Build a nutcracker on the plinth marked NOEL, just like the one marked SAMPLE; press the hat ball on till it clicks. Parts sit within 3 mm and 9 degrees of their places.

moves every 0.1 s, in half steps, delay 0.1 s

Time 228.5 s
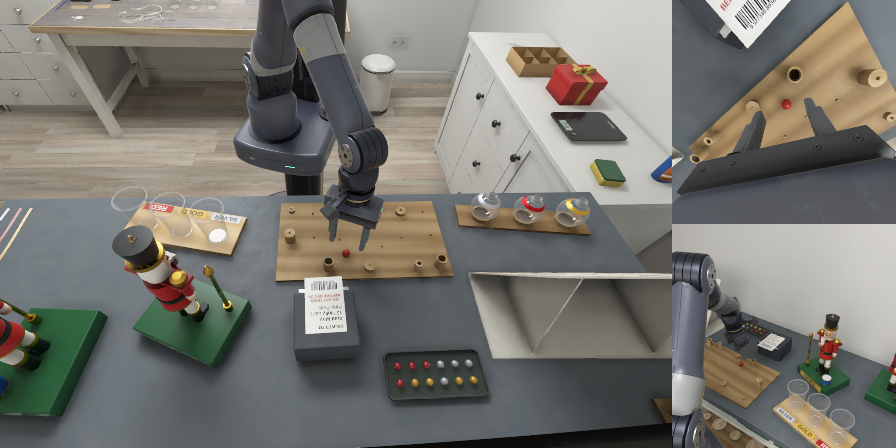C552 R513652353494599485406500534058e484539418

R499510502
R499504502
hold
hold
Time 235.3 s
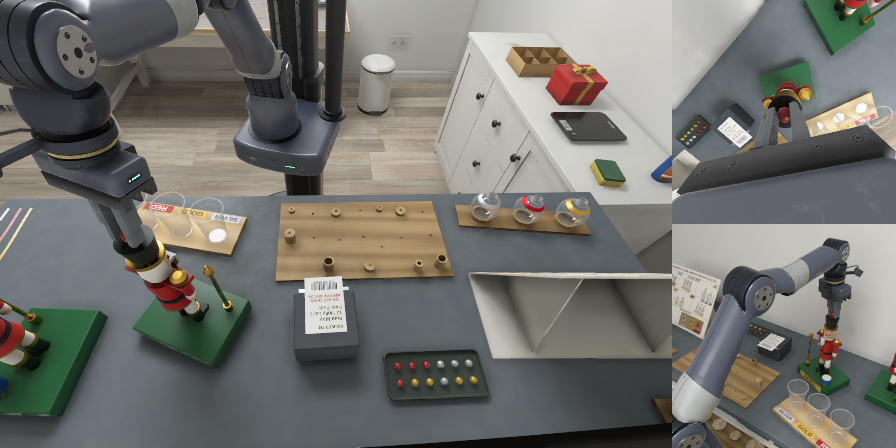C552 R436593313494599484406501535019e451543406

R499490502
R500488503
R500488503
hold
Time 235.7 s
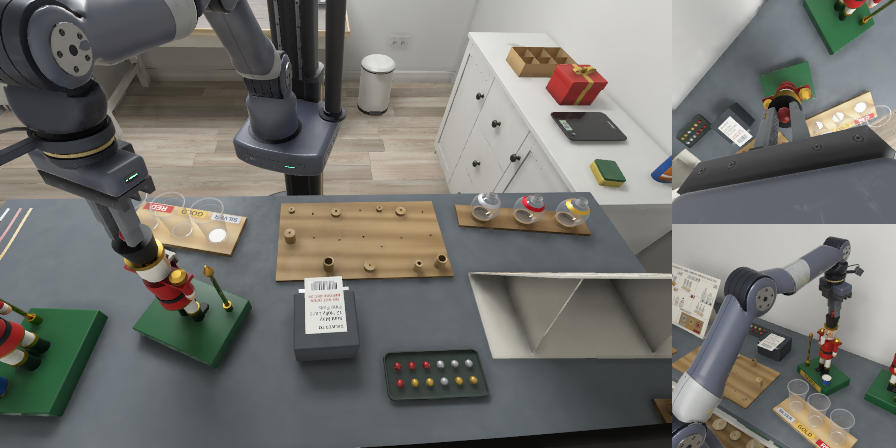C552 R436592313495599484406500535019e450544406

hold
hold
R499500504
R499504504
hold
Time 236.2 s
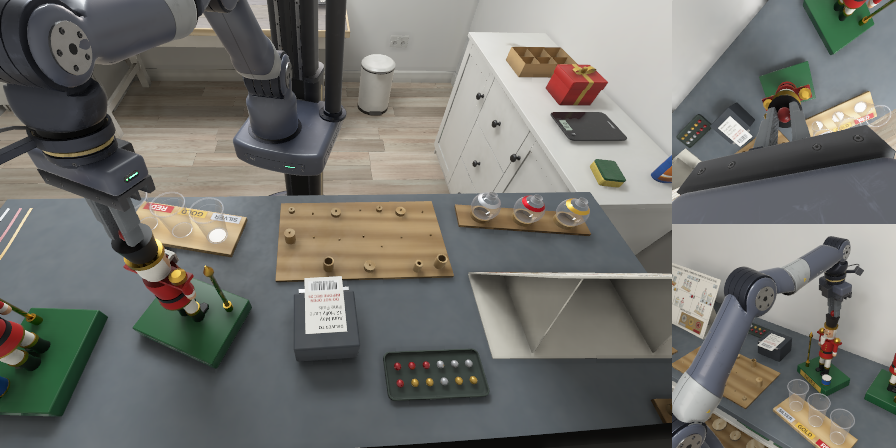C552 R436592313495599484406500535019e450544406

R499502502
hold
hold
hold
R499496504500500500531
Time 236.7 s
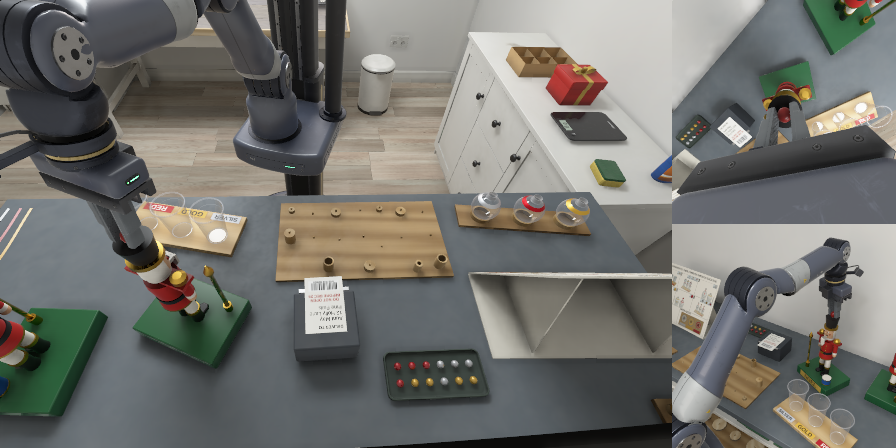C552 R436593313495599484406500535019e450544406

hold
hold
R500500503
hold
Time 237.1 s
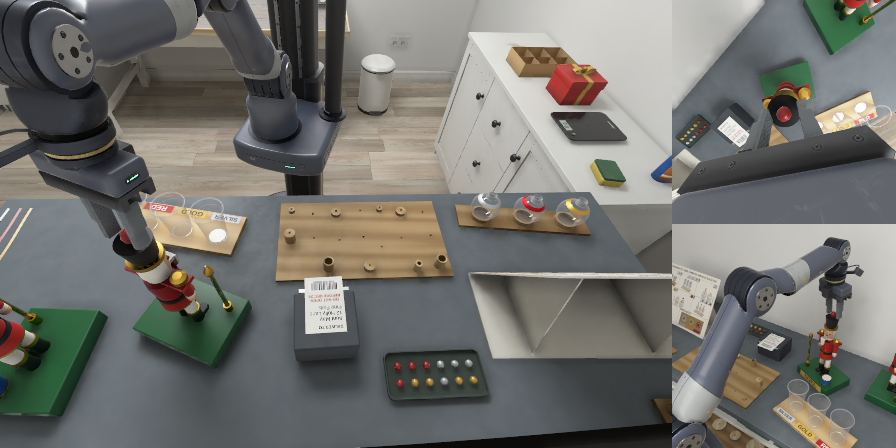C552 R435592313495599484406500535043e450544406

hold
R500492503
R499478502
R501460508
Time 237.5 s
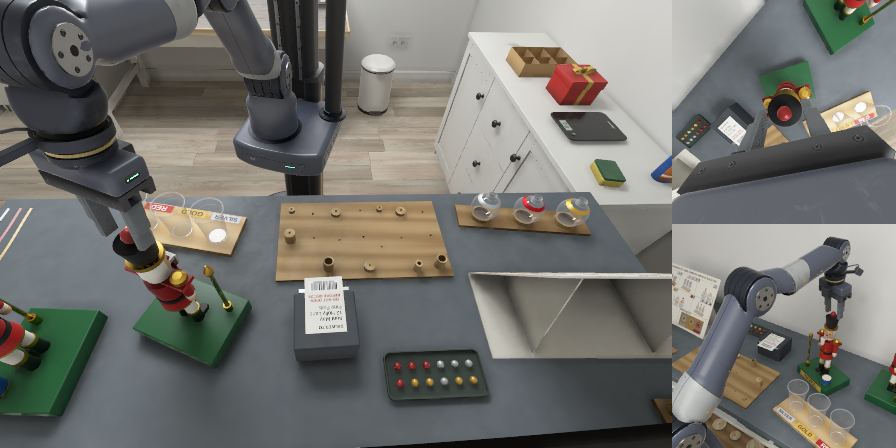C552 R436591313495599485406500535050e450544406

R500440521
R504432535
R506438549
R506454552
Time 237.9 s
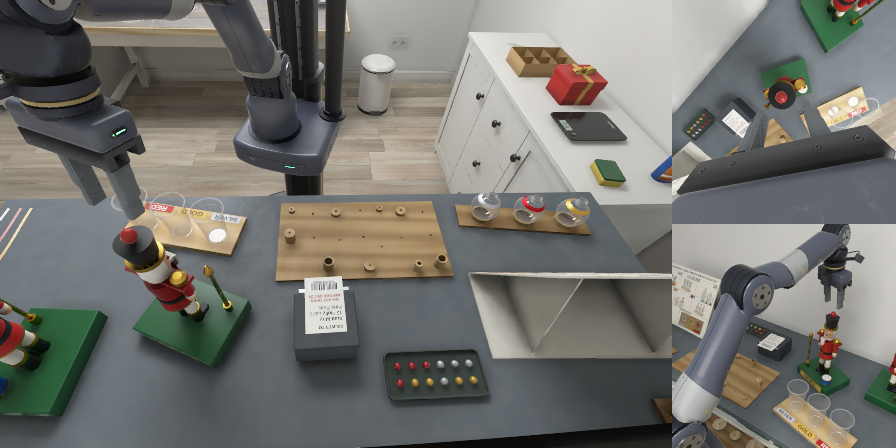C552 R436579318495599484406500535050e451542408

R507466545
R504476532
R503482524
R500490516
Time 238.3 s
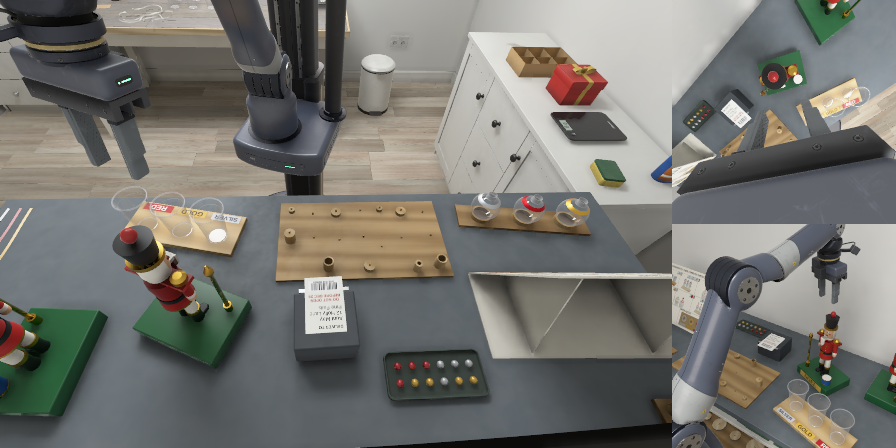C552 R438572326495599484406500535050e452536416

R499492510
hold
R500498503
hold
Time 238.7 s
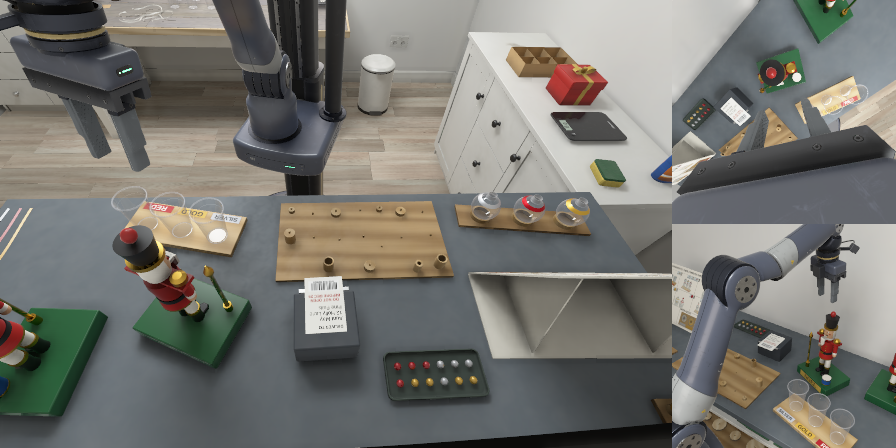C552 R438571328495599484406500535050e452535418

hold
hold
hold
hold
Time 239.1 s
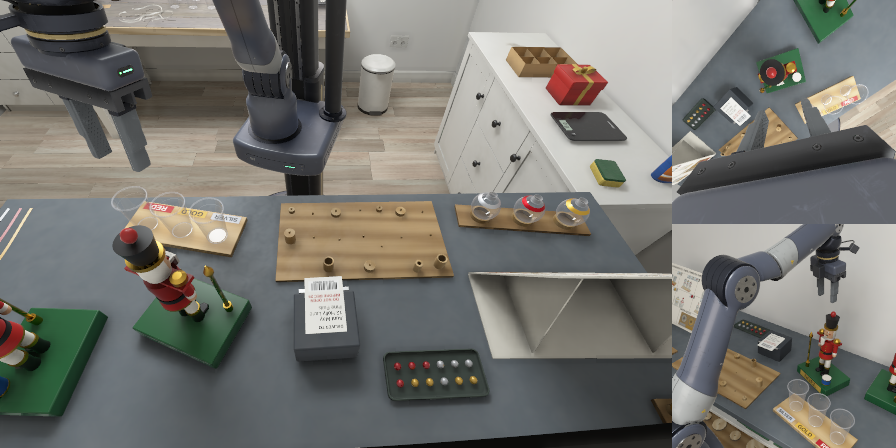C552 R438571328495599485406500535050e452535418

hold
hold
hold
hold
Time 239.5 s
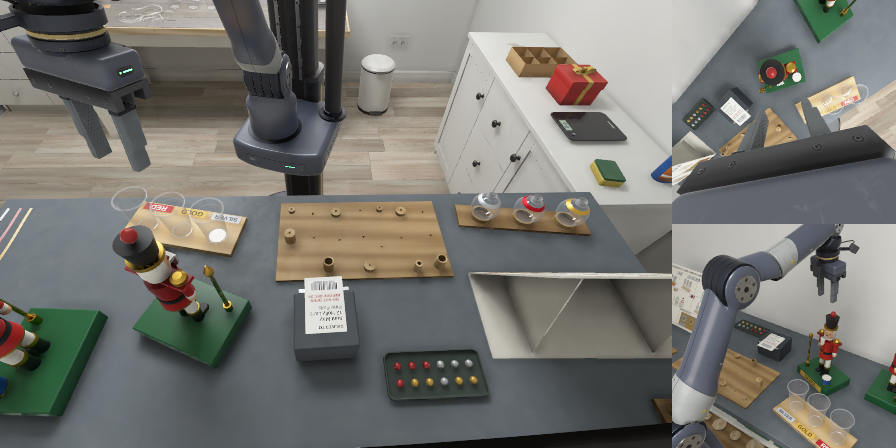C552 R438571328495599485406500535050e452535418

done
